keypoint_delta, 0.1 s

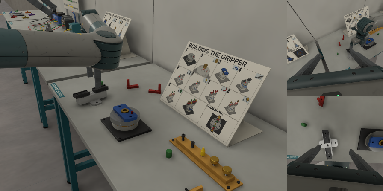R -218 431 1057, 0 100 -1, 42 -1 -91, 123. L -418 159 1229, 74 66 14, 16 4 -99, 128. Base. Camera 1353, 0 43 90, 100 0 0

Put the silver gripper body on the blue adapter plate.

R476529530472499483529501519 L500500500500500499501499499 B500500500
